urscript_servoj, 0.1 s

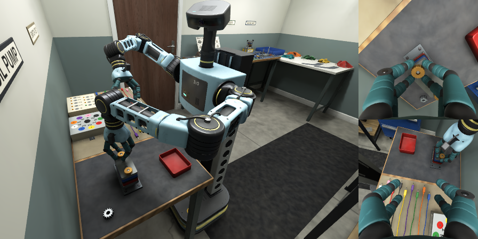R joints 138 61 -121 119 138 -63 34, 407 -112 210, -1 58 -82, 97 19 12, 69, tips 19 -43 131, 19 43 131, -19 43 131, -19 -43 131. L joints 93 29 -88 90 -88 94 -156, 508 89 83, 0 0 -100, -79 61 1, 13, tips 18 15 131, 19 -15 131, -19 -15 131, -19 15 131. Torso joints 647. Base. Camera 570 584 546, -45 -71 -54, -86 51 5
servoj([2.4123, 1.0591, -2.1119, 2.0799, 2.4102, -1.1012, 0.5856]) # right
rq_move(97) # right
set_thumb([0.019, -0.043, 0.131]) # right
set_index([0.019, 0.043, 0.131]) # right
set_middle([-0.019, 0.043, 0.131]) # right
set_ring([-0.019, -0.043, 0.131]) # right
servoj([1.6225, 0.4995, -1.5292, 1.5748, -1.5364, 1.6359, -2.7165]) # left
rq_move(224) # left
set_thumb([0.018, 0.015, 0.131]) # left
set_index([0.019, -0.015, 0.131]) # left
set_middle([-0.019, -0.015, 0.131]) # left
set_ring([-0.019, 0.015, 0.131]) # left
set_torso([0.647])
set_base([0.000, 0.000, 0.0000])

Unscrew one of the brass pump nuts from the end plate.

servoj([2.4104, 1.0600, -2.1139, 2.0821, 2.4076, -1.0981, 0.5849]) # right
rq_move(96) # right
servoj([1.6214, 0.4987, -1.5320, 1.5737, -1.5394, 1.6328, -2.9053]) # left
rq_move(225) # left
set_torso([0.648])
set_base([0.000, 0.000, -0.0001])
